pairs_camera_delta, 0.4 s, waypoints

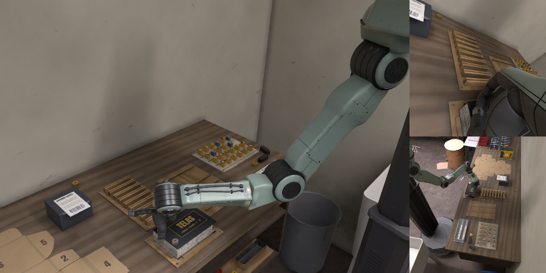R -140 307 1198, -4 88 48, -11 -48 87, 5, tips 23 38 128, 25 69 131, 8 54 76, -13 51 67. Base. Camera 899, 3 -88 -48

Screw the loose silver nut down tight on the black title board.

position x=+1 y=+1 z=-2 rotation rx=-0.7 ry=+21.5 rz=+11.6 grip=-5 thumb thumb_x=+1 thumb_y=+9 thumb_z=-3 index index_x=+2 index_y=-11 index_z=-6 middle middle_x=+0 middle_y=+0 middle_z=+1 ring ring_x=+0 ring_y=+0 ring_z=+0 | base forward=+0 left=+0 turn_left=+0.0
